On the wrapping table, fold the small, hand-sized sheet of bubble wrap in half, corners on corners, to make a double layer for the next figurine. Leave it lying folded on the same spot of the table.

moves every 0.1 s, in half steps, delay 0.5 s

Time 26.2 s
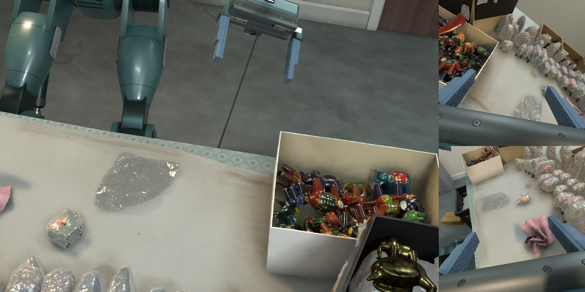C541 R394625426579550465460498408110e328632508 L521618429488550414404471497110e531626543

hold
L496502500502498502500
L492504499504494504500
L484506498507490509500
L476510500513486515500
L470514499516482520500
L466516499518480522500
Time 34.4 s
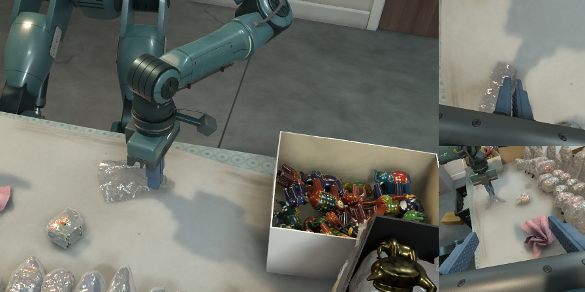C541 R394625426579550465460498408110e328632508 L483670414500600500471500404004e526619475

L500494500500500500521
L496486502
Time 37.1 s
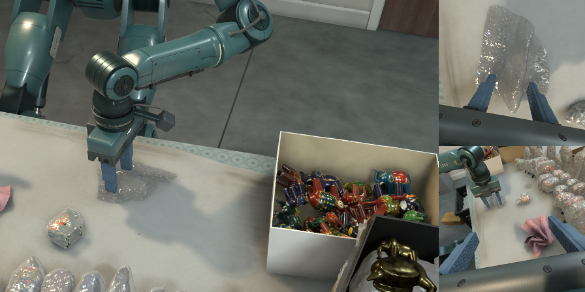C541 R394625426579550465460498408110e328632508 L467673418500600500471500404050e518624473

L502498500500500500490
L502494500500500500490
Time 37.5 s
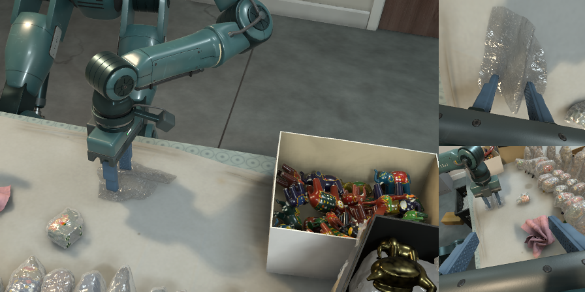C541 R394625426579550465460498408110e328632508 L467673418500600500471500404042e518624473

L500486500500500500490
L500488500500500500493
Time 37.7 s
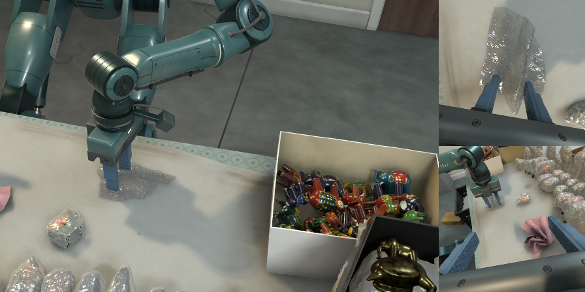C541 R394625426579550465460498408110e328632508 L467673418500600500471500404034e518624473

L500494500500500500494
hold
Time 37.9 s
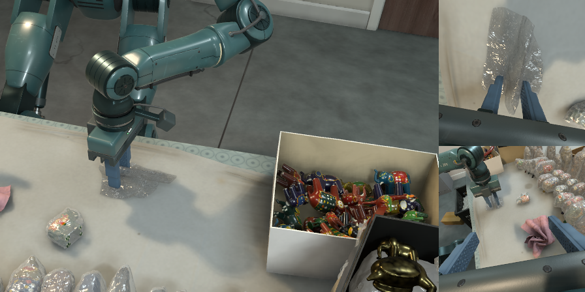C541 R394625426579550465460498408110e328632508 L467673418500600500471500404024e518623473

hold
hold
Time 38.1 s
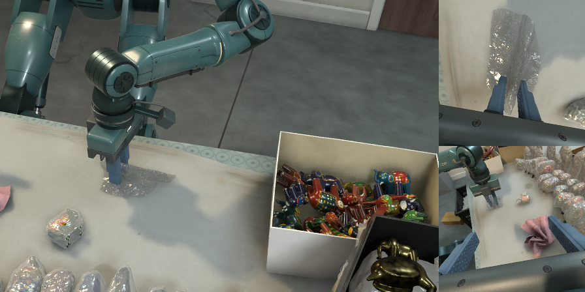C541 R394625426579550465460498408110e328632508 L467672419500600500471500404014e518623473

L500500500500500500490
L500502500500500500511
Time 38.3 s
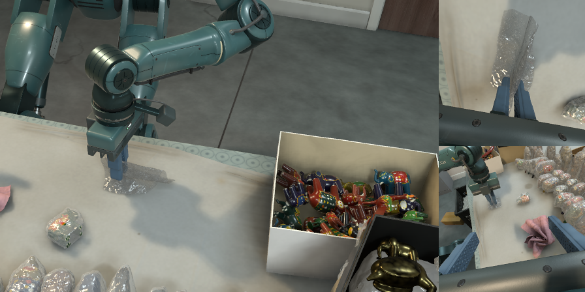C541 R394624426579550465460498408110e328632508 L467670419500600500471500404007e518623472

L500506500
L500508500500500500523
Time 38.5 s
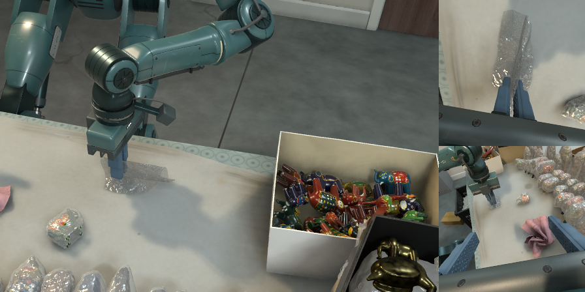C541 R394625426579550465460498408110e328632508 L467670419500600500471500404007e518623472

L500508500
L500504500500500500522
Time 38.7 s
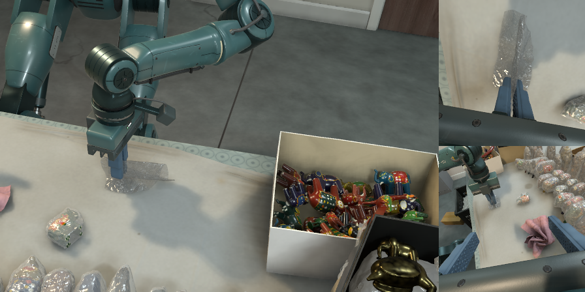C541 R394625426579550465460498408110e328632508 L467670419500600500471500404005e518623472

L500496500
L500488500500500500522
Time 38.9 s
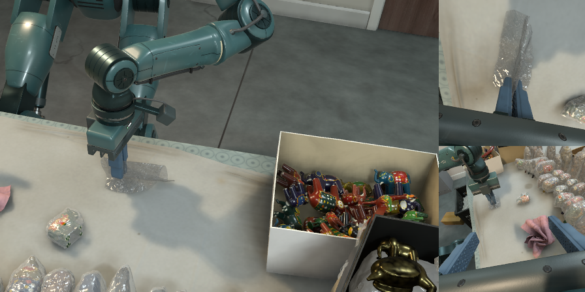C541 R394625426579550465460498408110e328632508 L467670419500600500471500404004e518623472

L504482498
L510482497500500500511
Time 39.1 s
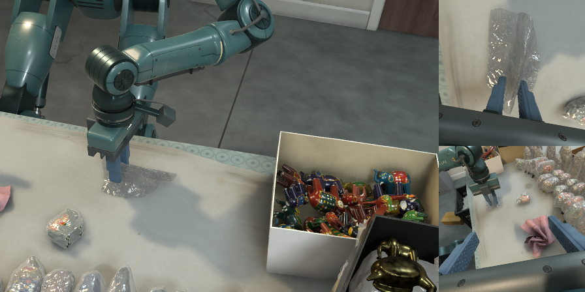C541 R394625426579550465460498408110e328632508 L467671419500600500471500404020e518623472

L521484494
L529490491
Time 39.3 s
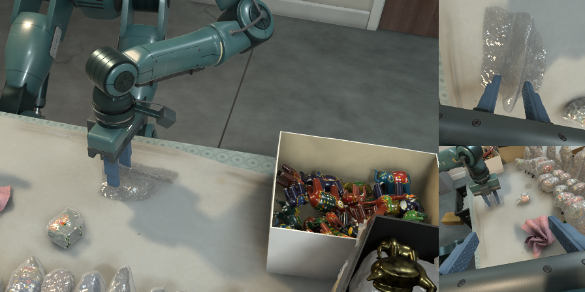C541 R394625426579550465460498408110e328632508 L467671418500600500471500404040e518623473

L533502489
L527508493
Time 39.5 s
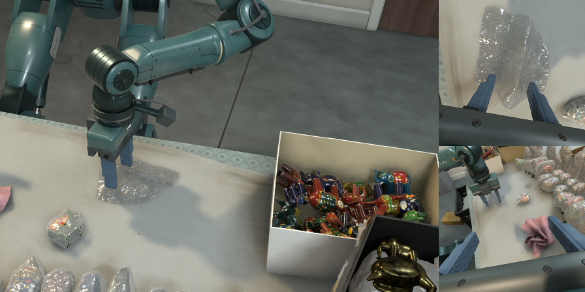C541 R394625426579550465460498408110e328632508 L467670419500600500471500404055e518623472

hold
L502500498
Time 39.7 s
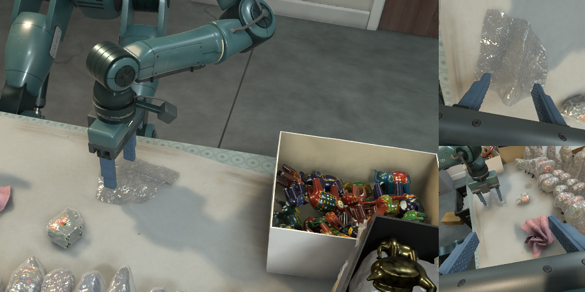C541 R394625426579550465460498408110e328632508 L467669418500600500471499404065e519622472

hold
hold
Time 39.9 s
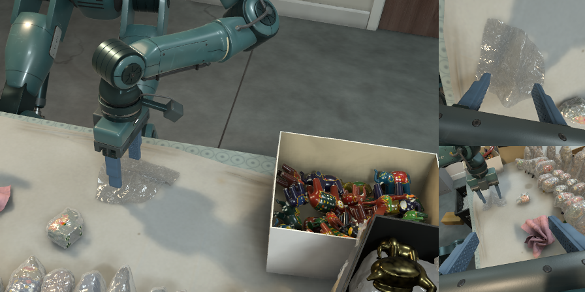C541 R394625426579550465460498408110e328632508 L471667417500600499471499404066e521621472

L506510499500500500489
L510518497500500500474
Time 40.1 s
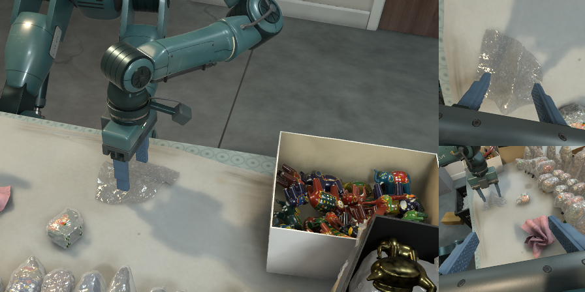C541 R394625426579550465460498408110e328632508 L474668417500600500471500404066e522620473

L508518499
L502510500500500500469
L500500500
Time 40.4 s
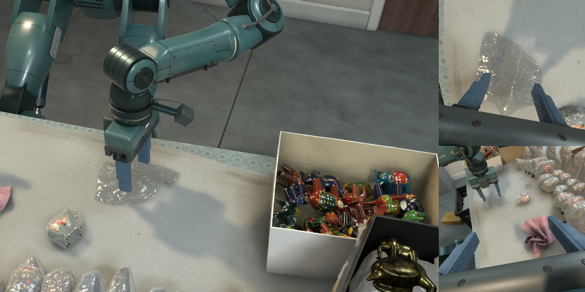C541 R394625426579550465460498408110e328632508 L474668416500600500471500404066e523620473

L500494500500500500490
L500490500500500500490
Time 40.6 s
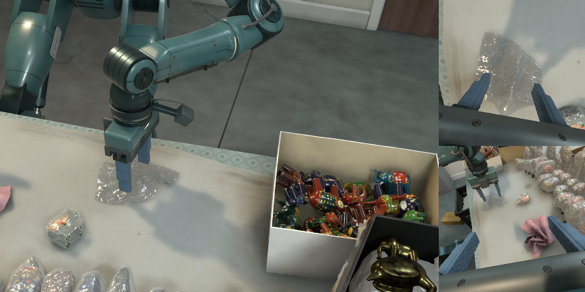C541 R394625426579550465460498408110e328632508 L474669416500600499471499404065e523620473

L500488500500500500490
L500484500500500500490
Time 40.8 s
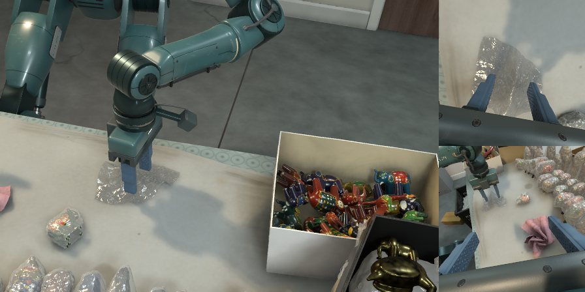C541 R394625426579550465460498408110e328632508 L475671416500600500471500404047e523621474

L500484500500500500491
L500490500500500500492
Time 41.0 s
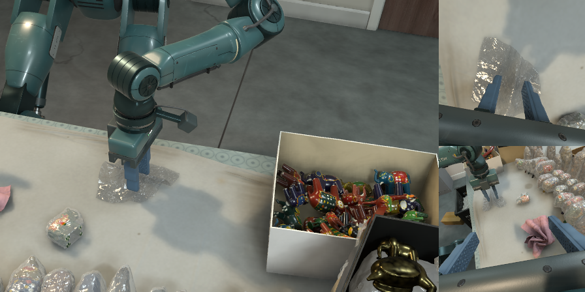C541 R394625426579550465460498408110e328632508 L475671416500600500471500404029e523621474

hold
L500500498500500500495
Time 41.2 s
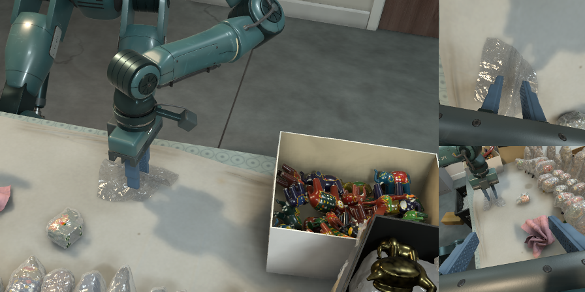C541 R394625426579550465460498408110e328632508 L475670416500600500471500404028e523621474

hold
L500500500
